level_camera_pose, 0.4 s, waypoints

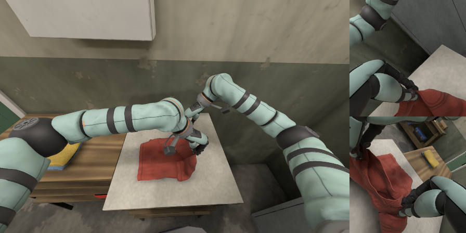R 79 376 349, 3 100 1, -97 3 -24, 0, tips 11 36 105, 19 43 106, 4 44 106. L 90 376 223, 3 100 0, -100 3 -9, 0, tips 13 -35 106, 19 -44 106, 2 -40 105. Base. Head -12 33. Camera 510, 2 68 73, 100 -4 0
R520594337503600501403503476000t500500500i500500500m500500500 L523594306503600500400503491000t500500500i500500500m500500500 B500500500 E500500

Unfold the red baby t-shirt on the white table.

R526600334503600501405503469000t504527487i497484492m500491495 L527600302503600500400503496000t503473488i496518492m502507497
